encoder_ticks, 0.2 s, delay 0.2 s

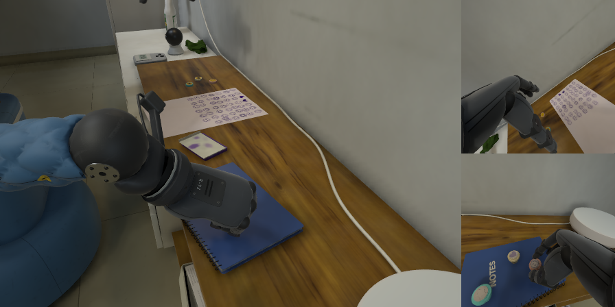R joints 16 35 26 90 54 -60 15, 569 -527 46, 17 42 -89, 87 -49 -7, 12, tips 16 26 123, 25 63 125, 6 45 64, -14 43 56. L joints 84 10 -58 114 28 -116 68, 597 9 277, 0 0 -100, -100 0 0, 96, tips 17 13 122, 29 -106 123, 6 -107 125, -18 -107 121. Torso joints 57. Camera 467 -859 380, 26 80 -55, 95 -32 -2
2228,2451,2341,3077,2662,1367,2213,12,16,26,123,25,63,125,6,45,64,-14,43,56,3008,2161,1387,3343,2365,732,2821,96,17,13,122,29,-106,123,6,-107,125,-18,-107,121,57

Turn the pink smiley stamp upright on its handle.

2263,2438,2388,2944,2867,1346,2104,0,17,34,122,24,54,122,6,45,64,-13,43,56,3008,2161,1387,3343,2365,732,2821,96,17,13,122,29,-106,123,6,-107,125,-18,-107,121,57
